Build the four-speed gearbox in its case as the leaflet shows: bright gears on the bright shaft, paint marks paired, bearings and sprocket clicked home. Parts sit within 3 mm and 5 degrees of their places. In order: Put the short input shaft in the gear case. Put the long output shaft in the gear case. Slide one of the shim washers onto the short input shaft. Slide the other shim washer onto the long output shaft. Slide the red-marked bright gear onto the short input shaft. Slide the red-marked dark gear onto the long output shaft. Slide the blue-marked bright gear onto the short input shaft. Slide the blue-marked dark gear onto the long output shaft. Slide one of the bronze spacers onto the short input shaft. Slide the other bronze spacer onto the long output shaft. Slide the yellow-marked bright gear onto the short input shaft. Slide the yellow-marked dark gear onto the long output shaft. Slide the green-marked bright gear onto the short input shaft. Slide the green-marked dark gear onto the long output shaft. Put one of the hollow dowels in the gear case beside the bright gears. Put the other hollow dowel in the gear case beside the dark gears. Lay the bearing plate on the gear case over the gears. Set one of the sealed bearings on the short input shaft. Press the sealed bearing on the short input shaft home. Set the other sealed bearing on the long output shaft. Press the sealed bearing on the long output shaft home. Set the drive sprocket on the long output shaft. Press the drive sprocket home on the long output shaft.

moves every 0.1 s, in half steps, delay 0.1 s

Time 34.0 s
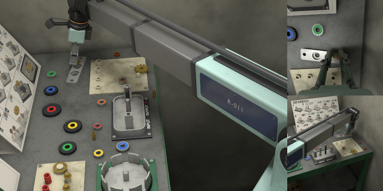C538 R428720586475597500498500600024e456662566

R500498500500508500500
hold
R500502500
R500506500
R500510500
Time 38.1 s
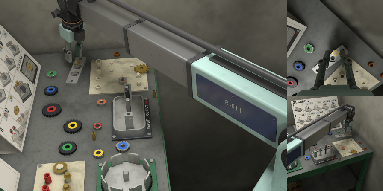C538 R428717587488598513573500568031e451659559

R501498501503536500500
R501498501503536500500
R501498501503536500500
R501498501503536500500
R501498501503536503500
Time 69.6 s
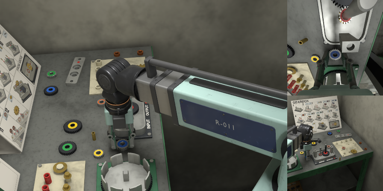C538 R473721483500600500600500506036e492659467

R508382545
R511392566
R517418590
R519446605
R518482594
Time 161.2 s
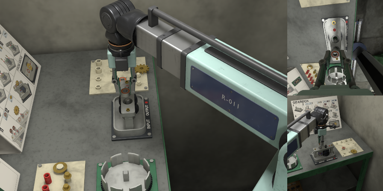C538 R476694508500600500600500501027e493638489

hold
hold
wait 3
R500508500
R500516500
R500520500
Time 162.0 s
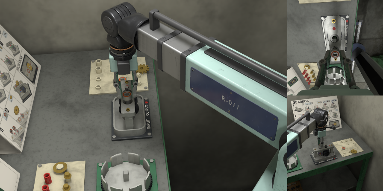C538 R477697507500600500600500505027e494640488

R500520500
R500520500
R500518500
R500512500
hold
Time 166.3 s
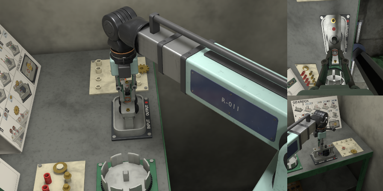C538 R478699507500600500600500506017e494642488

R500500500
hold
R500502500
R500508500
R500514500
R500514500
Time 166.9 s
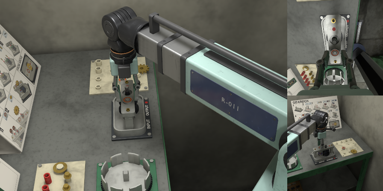C538 R477700507500600500600500506036e494643488

hold
hold
hold
R500500500500500500464
hold
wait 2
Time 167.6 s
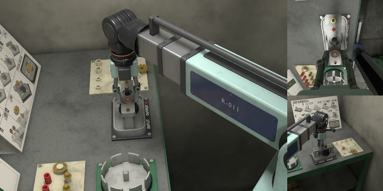C538 R477701507500600500600500506033e494644488

hold
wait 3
R500496500
R500494500
hold
R500496500
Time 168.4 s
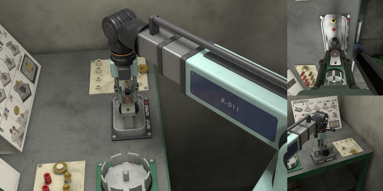C538 R477701507500600500600500506027e494644488

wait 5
R500502500
R500506500
hold
hold
hold
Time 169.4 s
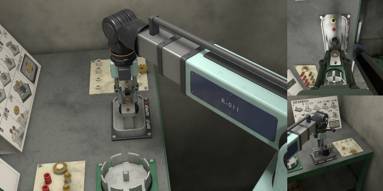C538 R477701507500600500600500506027e494644488

R500500500500500500510
R500500500500500500509
hold
hold
hold
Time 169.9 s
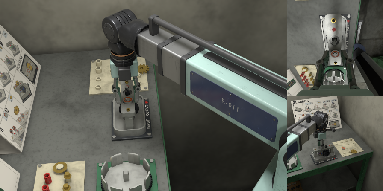C538 R477701507500600500600500506036e494644488

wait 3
R499482507
R497466519
R494460549
R491466580500500500504
R487480608
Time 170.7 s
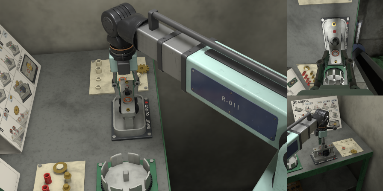C538 R477697510500600500600500506036e493641491

R483494624
R482508629
R482520629
R483534624
R484550617
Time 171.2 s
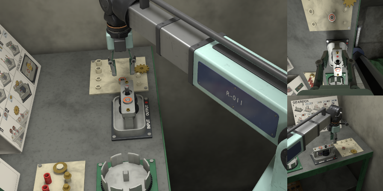C538 R474696535500600499600500506040e488639515

R486570606
R488586589
R492588560
R496578534
R500552516
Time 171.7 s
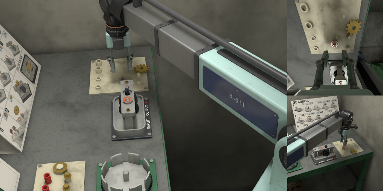C538 R471711556500600499600500506040e484652535

hold
hold
hold
hold
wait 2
R499516499
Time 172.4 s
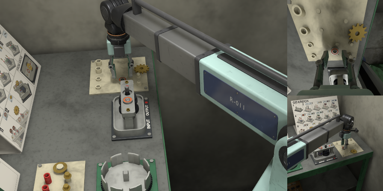C538 R471717558500600500600500506040e484658537

R499530499
R499530499
R500518500
hold
hold
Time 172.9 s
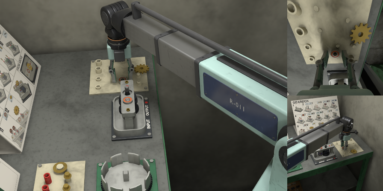C538 R470721558500600500600500506040e484661537

R500500500500500500460
hold
hold
hold
hold
hold
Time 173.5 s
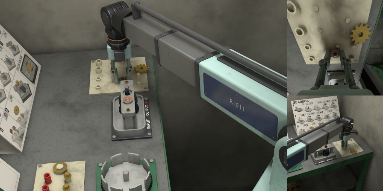C538 R470722558500600500600500506027e484662537

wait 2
R500476500
R501450499
R502416491
R503398479
R505390461
R508394443
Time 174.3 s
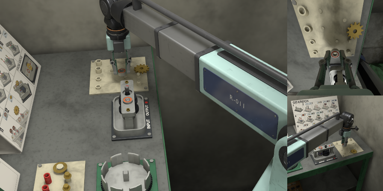C538 R471710556500600500600500506027e484651536

R512408423
R514424406
R516444391
R517460384
R520480381
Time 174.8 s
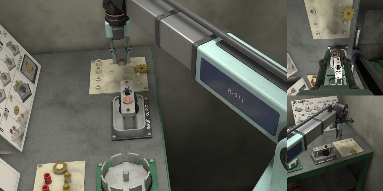C538 R473691540500600500600500506027e487635520

R519498386
R514520408
R509532439
R504528469
hold
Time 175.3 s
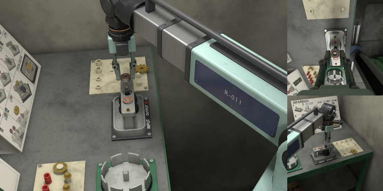C538 R477691518500600500600500506027e492635499

hold
hold
R500500500
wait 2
R500510500
R500522500
R500532500
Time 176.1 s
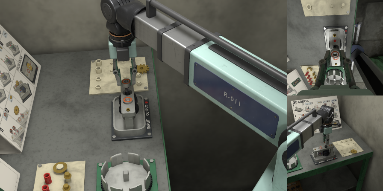C538 R477693517500600500600500506027e492637498

R500536500
R500536500
R500532500
R500522500
hold
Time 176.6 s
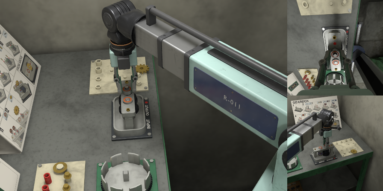C538 R477701517500600500600500506027e492643498

hold
R500502500500502500510
R500502500500502500509
hold
R500502500
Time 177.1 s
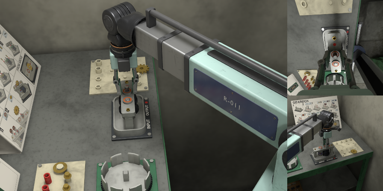C538 R477702517500600500600500505036e492644498

hold
hold
R500490500
R500482500
R500482500
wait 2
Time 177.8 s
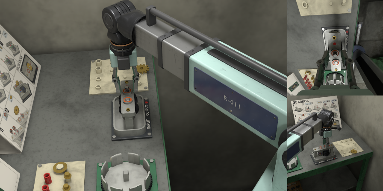C538 R477700517500600500600500505036e492643498

hold
R500500500500500500481
hold
hold
hold
hold
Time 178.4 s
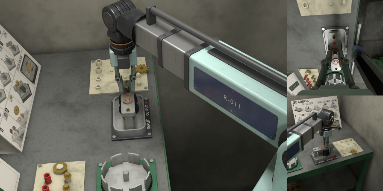C538 R477699517500600500600500505017e492642498

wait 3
R500508500
R500516500
R500522500
R500524500
R500528500
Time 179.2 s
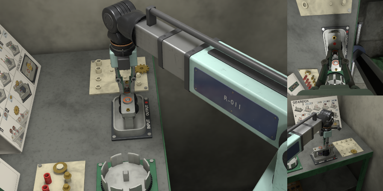C538 R477700517500600500600500505017e492643498

R500532500
hold
hold
R500512500
R500496500
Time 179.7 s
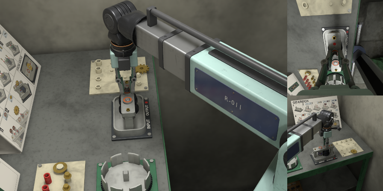C538 R477700517500600501600500505018e492643498

R500494500
R500492500500500500519
hold
hold
R500500500
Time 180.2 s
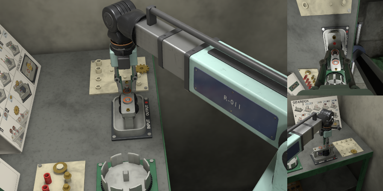C538 R477699517500600500600500505034e493642498

R500502500
R500508500
R500514500
R500514500
hold
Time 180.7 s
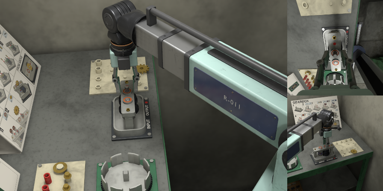C538 R477700517500600500600500505036e493643497

hold
hold
R500500500500500500464
hold
hold
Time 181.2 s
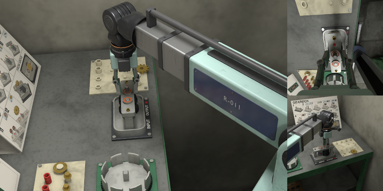C538 R477701517500600500600500505029e493644497

hold
hold
hold
R500496500
R500494500
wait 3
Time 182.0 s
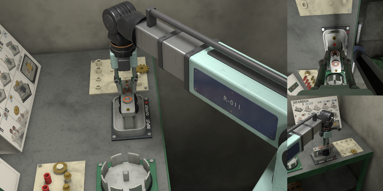C538 R477701517500600500600500505027e493644497

R500498500
hold
hold
hold
R500502500
R500506500
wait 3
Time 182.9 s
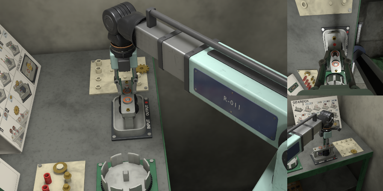C538 R477702517500600500600500505027e492644498

R500500500500500500510
R500500500500500500509
hold
hold
hold
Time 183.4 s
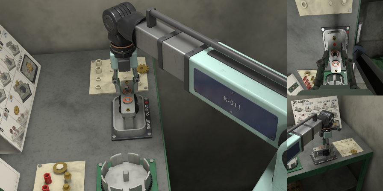C538 R477702517500600500600500505036e492644498

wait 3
R502482507
R504466522
R510458555
R515466588500500500520
R518480618
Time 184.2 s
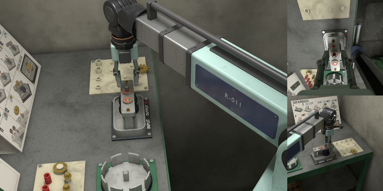C538 R478696522500600500600500505036e493640501

R522494632
R524510636
R524522636
R522534632
R522548626
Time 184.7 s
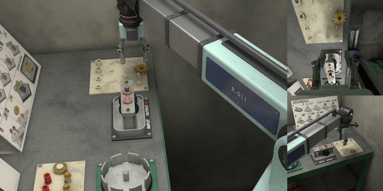C538 R482697550500600500600500505056e495640526

R519568614
R517586598
R511590569
R508584542
R503556518
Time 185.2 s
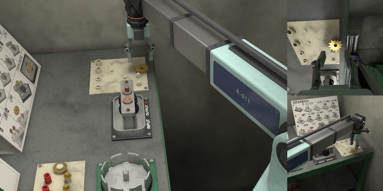C538 R486712571500600500600500505056e497652548

hold
hold
R500502500
hold
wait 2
R500518500
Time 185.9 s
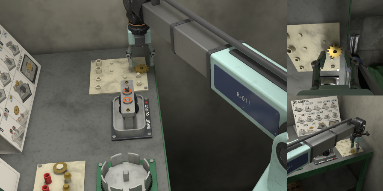C538 R486718573500600500600500505056e497658550

R500534500
R500534500
hold
hold
hold
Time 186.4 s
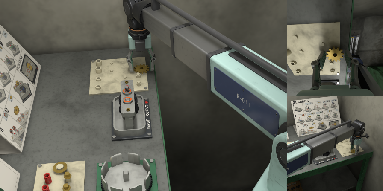C538 R486723572500600500600500505056e497662550

R500500500500500500460
R500500500500500500460
R500500500500500500460
R500500500500500500460
R500500500500500500490
R500500500500500500490
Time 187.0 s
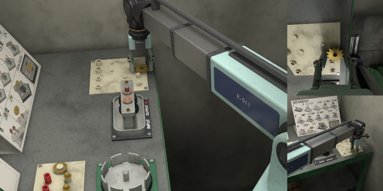C538 R486723572500600500600500505048e497663550

R500500500500500500490
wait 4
R500476500
R500448497
R499416486
R496396472
R491392450
R487398430
